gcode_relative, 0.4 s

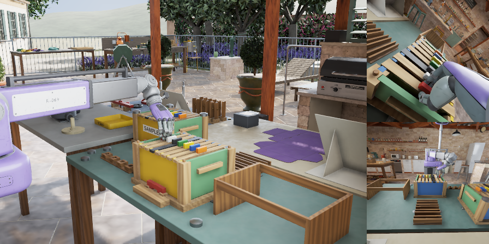R 727 56 966, -3 -1 -100, -1 -100 1, 17, tips 19 29 121, 22 61 122, 3 60 124, -12 65 119, -27 67 108. Base. Camera -146 -1085 1398, 62 74 -25, 76 -65 0

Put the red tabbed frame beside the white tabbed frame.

G91 G1 X0.0 Y0.0 Z0.0 A0.0 B0.0 C0.0 S22.1
M100 (thumb) -7.6 0.5 0.7
M100 (middle) 0.0 0.4 0.9
